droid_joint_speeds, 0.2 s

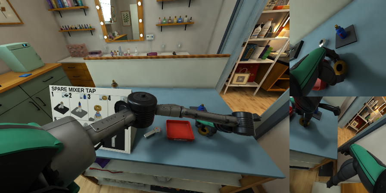R joints -4 29 24 146 37 -102 12, 380 -310 121, -1 -1 -100, 100 -1 -1, 96, tips 15 -12 123, 21 106 124, 4 106 125, -13 107 122, -28 104 102. L joints 81 -6 -93 67 43 -99 114, 543 -82 18, -1 1 -100, -75 -66 0, 41, tips 15 -17 124, 24 -73 125, 6 -73 125, -10 -42 56, -22 -42 51. Torso joints 270. Base. Head 27 32. Camera 150 40 488, 69 38 -62, 45 -89 -5

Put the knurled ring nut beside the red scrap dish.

[0.00, 0.00, 0.00, 0.00, 0.00, 0.00, 0.00, 0.00, 0.000, 0.000, 0.000, 0.000, 0.000, 0.000, 0.000, 0.000, 0.000, 0.000, 0.000, 0.000, 0.000, 0.000, 0.000, -0.01, 0.00, -0.01, 0.00, -0.01, 0.01, 0.01, 0.71, -0.009, 0.118, 0.025, 0.007, -0.045, 0.010, 0.001, -0.047, 0.015, 0.000, 0.000, 0.000, 0.000, 0.000, 0.000, 0.000, 0.000, 0.000, 0.00, 0.00, 0.00]
